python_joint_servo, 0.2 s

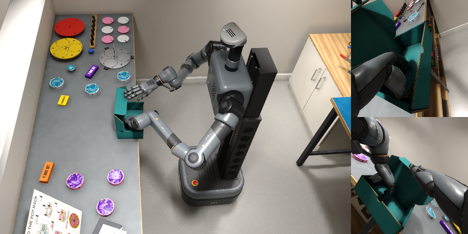R joints 11 39 -41 136 -5 -61 46, 510 -57 995, 45 17 -87, 82 31 49, 27, tips 59 103 74, 33 142 96, 6 149 105, -21 140 102. L joints 42 49 -55 108 60 -53 3, 556 50 868, 1 0 -100, -53 85 -1, 59, tips 16 -7 123, 27 -82 124, 6 -83 124, -16 -84 121. Torso joints 657. Base. Camera 523 1170 2408, -11 -61 -79, -99 11 5
right.servo_j([0.192, 0.680, -0.711, 2.371, -0.089, -1.062, 0.796])
right.gripper.move(0.027)
right.move_thumb(0.059, 0.103, 0.074)
right.move_index(0.033, 0.142, 0.096)
right.move_middle(0.006, 0.149, 0.105)
right.move_ring(-0.021, 0.140, 0.102)
left.servo_j([0.734, 0.852, -0.961, 1.892, 1.043, -0.927, 0.048])
left.gripper.move(0.059)
left.move_thumb(0.016, -0.007, 0.123)
left.move_index(0.027, -0.082, 0.124)
left.move_middle(0.006, -0.083, 0.124)
left.move_ring(-0.016, -0.084, 0.121)
torso.move(0.657)
base.move(0.000, 0.000, 0.000)

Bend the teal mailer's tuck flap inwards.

right.servo_j([0.232, 0.675, -0.680, 2.400, -0.082, -1.077, 0.798])
right.move_thumb(0.058, 0.103, 0.075)
right.move_index(0.034, 0.142, 0.096)
right.move_middle(0.006, 0.152, 0.103)
right.move_ring(-0.021, 0.139, 0.103)
left.servo_j([0.714, 0.844, -0.973, 1.867, 1.037, -0.897, 0.029])
left.gripper.move(0.055)
left.move_thumb(0.017, -0.011, 0.123)
left.move_index(0.027, -0.081, 0.125)
